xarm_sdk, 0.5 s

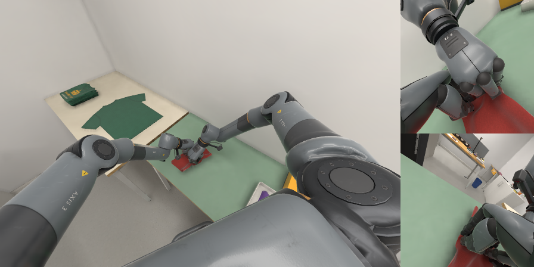R 474 -140 17, 2 0 -100, -26 97 -1, 0, tips 16 34 123, 24 48 124, 6 46 124, -13 41 57. L 545 -123 17, -1 0 -100, -25 97 0, 0, tips 17 -34 123, 24 -48 124, 6 -44 122, -13 -41 60. Base. Camera 119 -28 739, 59 -23 -77, -36 -93 0
right.set_servo_cartesian([473.6, -140.1, 17.0, -179.6, 1.2, -165.2])
right.set_gripper_position(0)
right.move_thumb(16.0, 33.8, 123.4)
right.move_index(23.6, 48.3, 124.2)
right.move_middle(5.6, 46.3, 123.6)
right.move_ring(-13.4, 41.5, 57.4)
left.set_servo_cartesian([545.1, -123.1, 16.9, 180.0, -0.4, -165.4])
left.set_gripper_position(0)
left.move_thumb(16.8, -33.8, 123.2)
left.move_index(23.6, -48.5, 124.3)
left.move_middle(5.6, -44.0, 121.9)
left.move_ring(-13.3, -40.6, 59.8)
base.move(0.0, 0.0, 0.0)

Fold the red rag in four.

right.set_servo_cartesian([472.7, -140.8, 87.3, -179.7, 1.1, -165.2])
right.move_thumb(20.1, 64.1, 110.7)
right.move_index(22.5, 32.8, 116.9)
right.move_middle(5.6, 33.8, 115.9)
right.move_ring(-13.3, 41.9, 57.0)
left.set_servo_cartesian([546.3, -121.0, 85.4, 179.8, -0.3, -165.5])
left.move_thumb(20.9, -64.2, 110.2)
left.move_index(22.6, -32.6, 116.9)
left.move_middle(5.6, -34.9, 116.2)
left.move_ring(-13.4, -42.5, 56.5)
